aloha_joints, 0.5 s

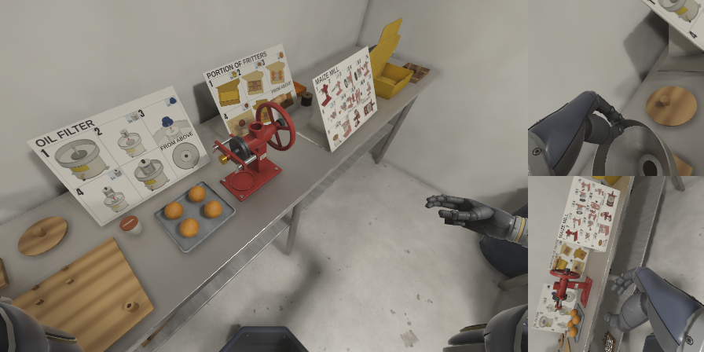R joints 90 51 -61 56 110 -91 21, 421 -446 981, 13 99 -8, 84 -16 -52, 42, tips 15 18 124, 24 75 125, 6 76 125, -10 40 66, -21 39 59. L joints 76 61 13 34 34 -77 -72, 333 775 943, 20 5 -98, -95 -24 -20, 0, tips 16 -40 124, 25 -50 126, 7 -52 125, -10 -40 62, -21 -40 56. Torso joints 620. Base. Head 0 50. Camera 109 1 1477, 64 0 -77, 0 -100 0
[1.320, 1.071, 0.233, 0.595, 0.597, -1.350, -1.262, 0.00, 0.016, -0.040, 0.124, 0.025, -0.050, 0.126, 0.007, -0.052, 0.125, -0.010, -0.040, 0.062, -0.021, -0.040, 0.056, 1.573, 0.882, -1.059, 0.981, 1.921, -1.593, 0.360, 0.44, 0.015, 0.018, 0.124, 0.024, 0.075, 0.125, 0.006, 0.076, 0.125, -0.010, 0.040, 0.066, -0.021, 0.039, 0.059, 0.620, 0.000, 0.000, 0.000, 0.002, 0.871]

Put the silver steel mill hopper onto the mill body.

[1.287, 1.194, 0.130, 0.532, 0.458, -1.426, -1.110, 0.00, 0.021, -0.076, 0.104, 0.017, -0.030, 0.116, 0.004, -0.035, 0.115, -0.010, -0.041, 0.057, -0.021, -0.041, 0.052, 1.573, 0.883, -1.059, 0.979, 1.921, -1.594, 0.359, 0.44, 0.015, 0.018, 0.124, 0.024, 0.075, 0.125, 0.006, 0.076, 0.125, -0.010, 0.040, 0.066, -0.021, 0.040, 0.059, 0.620, 0.000, 0.000, -0.001, 0.002, 0.871]
